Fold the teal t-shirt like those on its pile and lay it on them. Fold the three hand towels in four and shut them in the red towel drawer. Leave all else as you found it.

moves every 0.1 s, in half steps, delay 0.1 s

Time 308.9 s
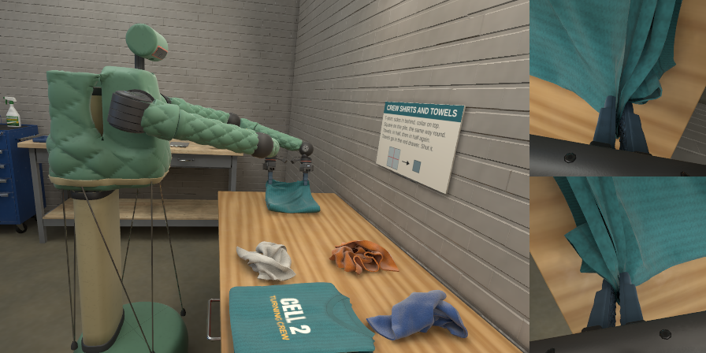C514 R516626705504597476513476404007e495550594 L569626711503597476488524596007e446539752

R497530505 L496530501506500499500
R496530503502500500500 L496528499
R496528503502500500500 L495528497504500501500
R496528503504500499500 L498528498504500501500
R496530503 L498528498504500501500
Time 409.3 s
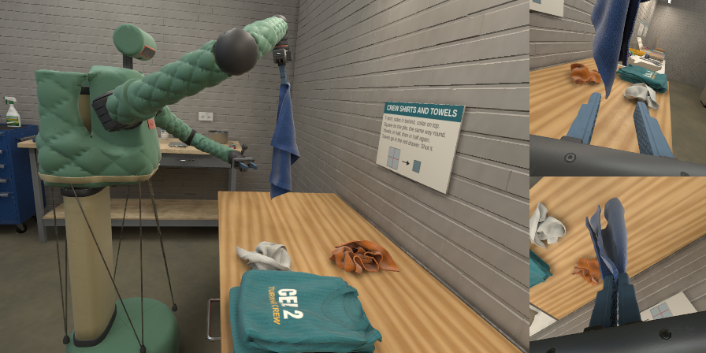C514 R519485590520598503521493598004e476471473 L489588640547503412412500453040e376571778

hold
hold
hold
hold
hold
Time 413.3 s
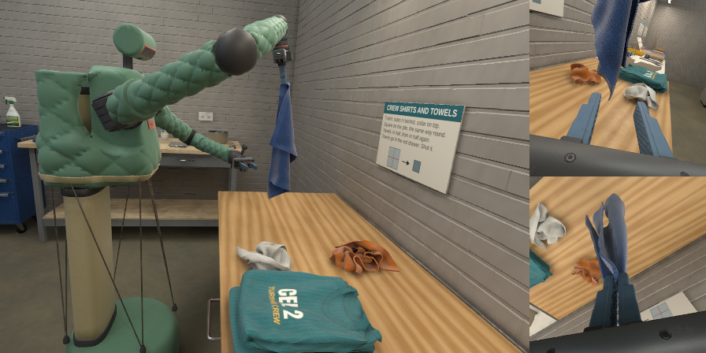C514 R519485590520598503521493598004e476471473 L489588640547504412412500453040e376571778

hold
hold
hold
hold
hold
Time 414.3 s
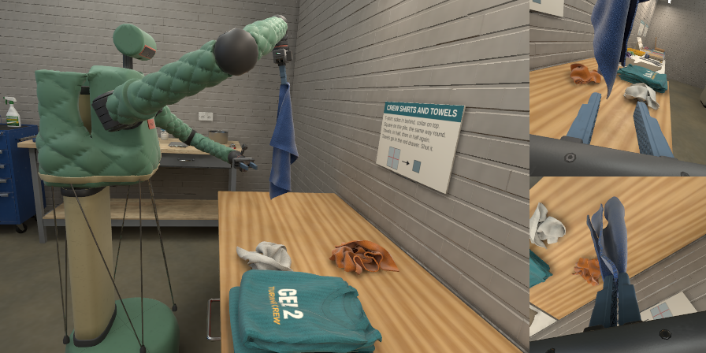C514 R519485590520598503521493598004e476471473 L489588640547504412412500453040e376571778

hold
hold
hold
hold
hold
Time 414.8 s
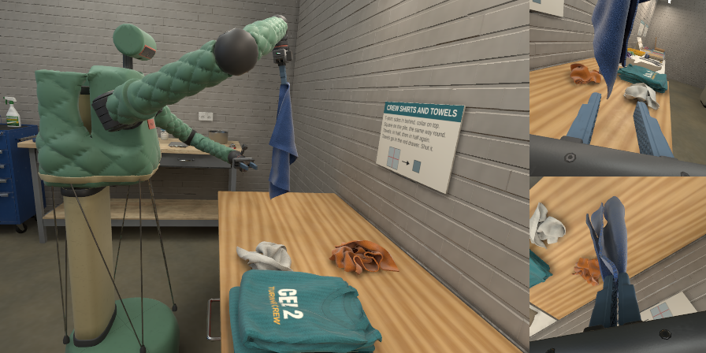C514 R519485590520598503521493598004e476471473 L489588640547504412412500453040e376571778

hold
hold
hold
hold
hold
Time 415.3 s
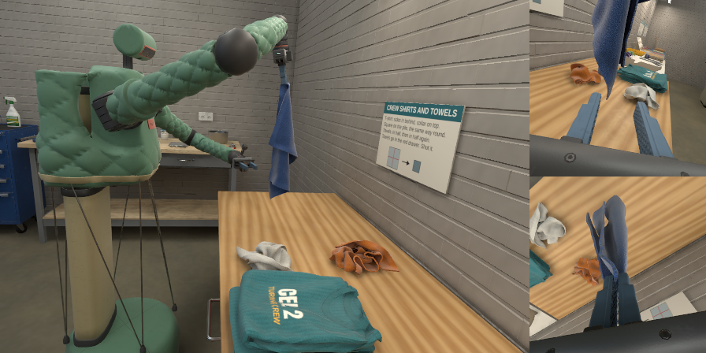C514 R519485590520598503521493598004e476471473 L489588640547504412412500453040e376571778

hold
L502496477500496500503
L507494458500492500497
L510494450500492500500e543524479
L510494452500492500493e544518481
L509494452500490500500e549510480
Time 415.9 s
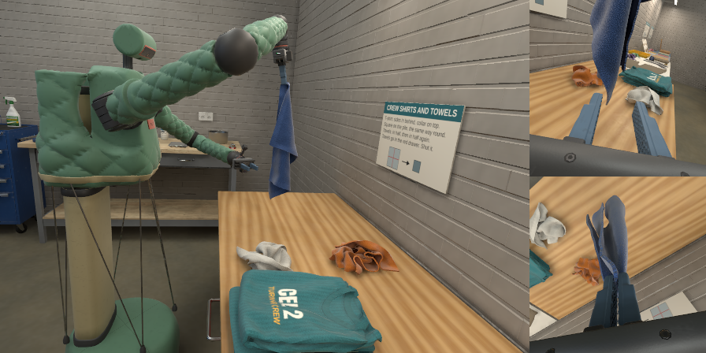C514 R519485590520598503521493598004e476471473 L491587632551503414414500449036e381574776

R496496499 L509492452502490500500e556498483
L509494452502490500500e562490484
L509494454500492500497e568482483
L509494452500492500500e570482481
L510494452500490500500e567486477
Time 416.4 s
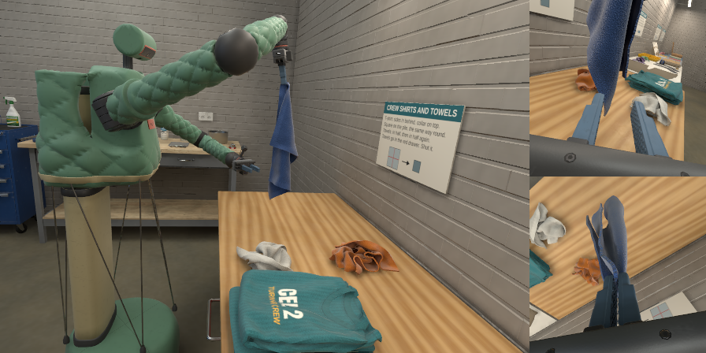C514 R519485591520598503521493598004e476470473 L494586621558503418418500442033e394573772

L510494450500490500500e566494471
L509494452500492500497e562498470
L509494452500492500500e560502468
L507492456502492500500e553504467
L503494471502494500500e535504476
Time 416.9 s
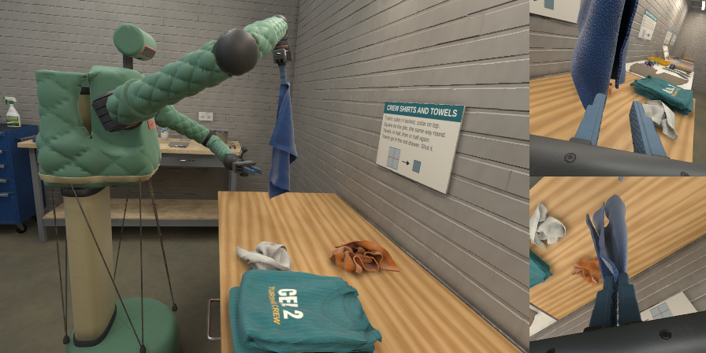C514 R519485590520598503521493598004e476471473 L497585608564503423423500436030e410571766

hold
hold
hold
hold
hold
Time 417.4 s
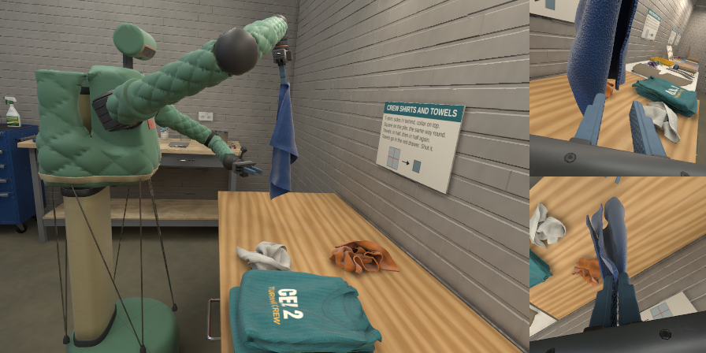C514 R519485590520598503521493598004e476470473 L498585606565503425424501434030e414571763

L500498500
L498498502
hold
hold
L498496498
hold
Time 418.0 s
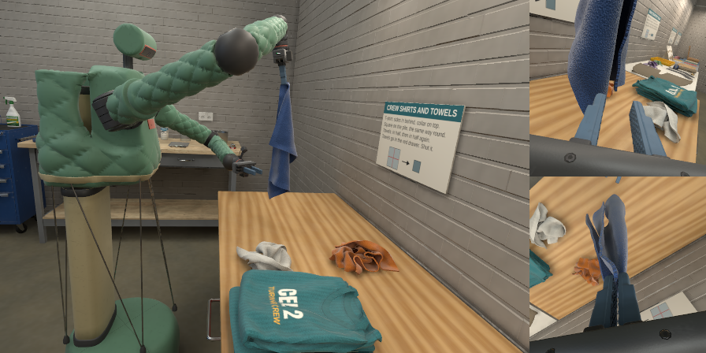C514 R519485590520598503521493598004e476470473 L498585606565503424424501435030e414571763

hold
hold
hold
hold
hold
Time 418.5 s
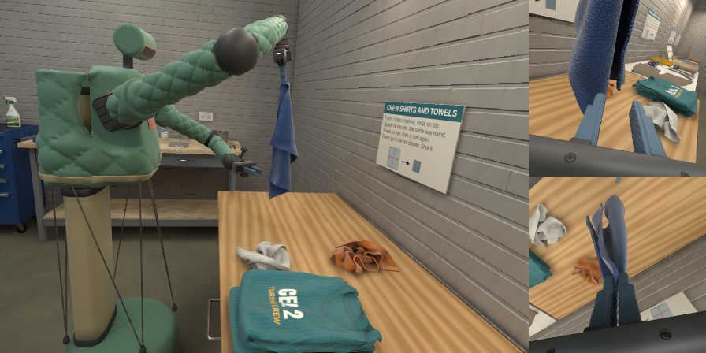C514 R519485590520598503521493598004e476470473 L498585606565503424424500435030e414570763

hold
hold
hold
L510498484500500500496
L522498470500500500492
L527498465
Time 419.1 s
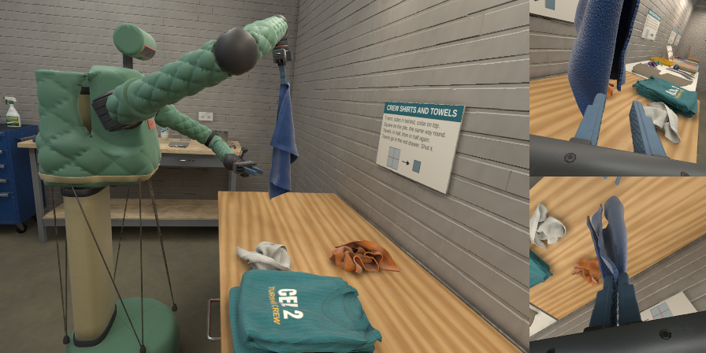C514 R519485590520598503521493598004e476470473 L499585604565503424424500435030e415571763

L527500467
L523498468
L520496473
L516496475
L519498477
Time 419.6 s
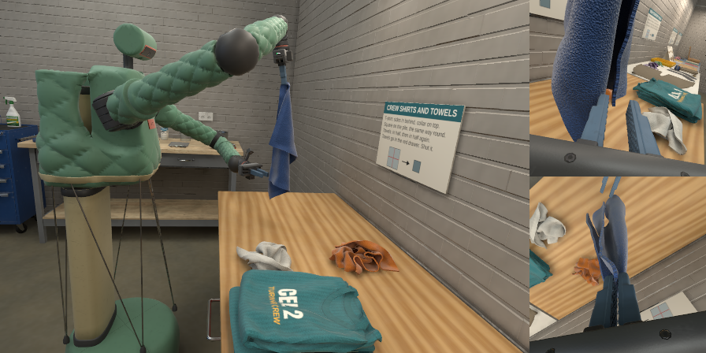C514 R519485590520598503521493598004e476470473 L506585597565503424424500435022e425571756

L518498475
L517498477
L515498479
L514496484
L507496491
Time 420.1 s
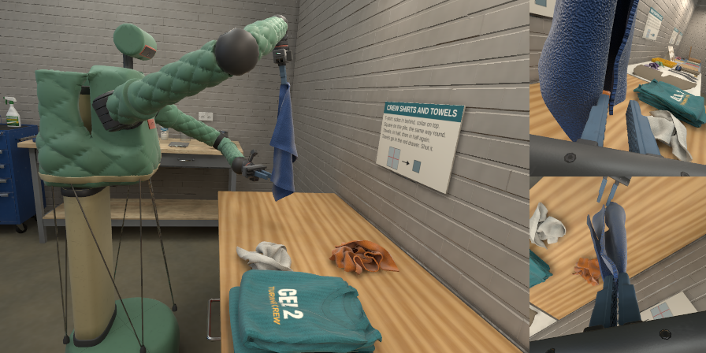C514 R519485590520598503521493598004e476470473 L511585591565503424424500435022e431571750

L499496496
hold
hold
hold
hold
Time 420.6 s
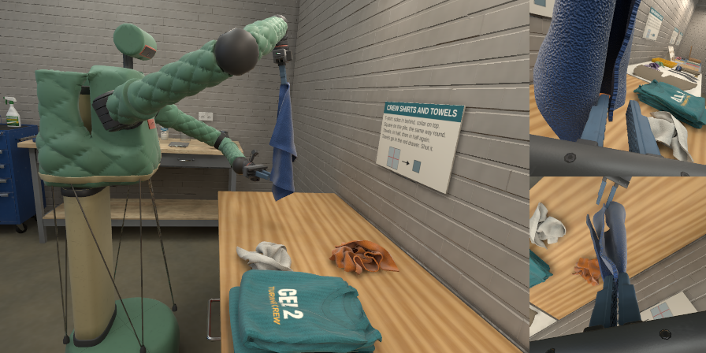C514 R519485590520598503521493598004e476470473 L512585590565503424424500434022e433571749

hold
hold
hold
hold
hold
